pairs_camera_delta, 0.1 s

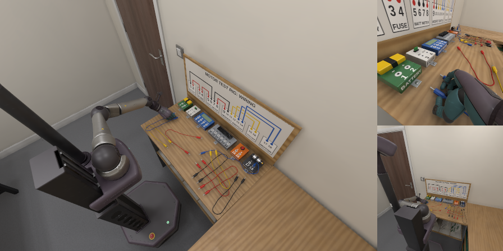R -125 -85 1382, 41 22 89, 72 52 -46, 10, tips 17 30 106, 18 65 107, 7 44 74, -10 40 66, -21 39 60. Base. Camera 1862, -7 -60 -80

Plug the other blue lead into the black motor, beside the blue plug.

position x=+0 y=+2 z=+2 rotation rx=+0.0 ry=+0.0 rz=+0.1 thumb thumb_x=+0 thumb_y=+0 thumb_z=+1 index index_x=+0 index_y=+0 index_z=+0 middle middle_x=+0 middle_y=+0 middle_z=-1 ring ring_x=+0 ring_y=+0 ring_z=-1 little little_x=+0 little_y=+0 little_z=+0 | base forward=+0 left=+0 turn_left=+0.0
